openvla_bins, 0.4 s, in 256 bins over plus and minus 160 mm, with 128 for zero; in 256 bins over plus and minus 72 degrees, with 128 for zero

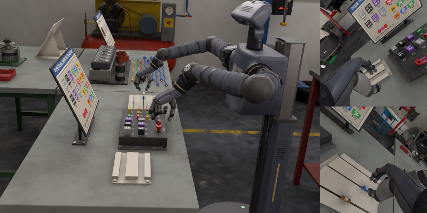R -96 -101 2179, -5 94 35, -100 -3 -7, 22, tips 14 28 124, 24 65 125, 6 65 125, -10 40 66, -22 39 60. L 11 45 1522, -4 93 35, 100 3 5, 36, tips 15 -21 124, 24 -72 126, 6 -72 125, -10 -41 66, -22 -39 59. Base. Camera 1554, 5 -94 -35

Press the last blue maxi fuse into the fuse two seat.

128 128 128 128 128 128 60 128 128 128 128 128 128 128 128 128 128 128 128 128 128 128 129 129 124 128 128 128 95 128 128 128 128 128 128 128 128 128 128 128 128 128 128 128 128 128 128
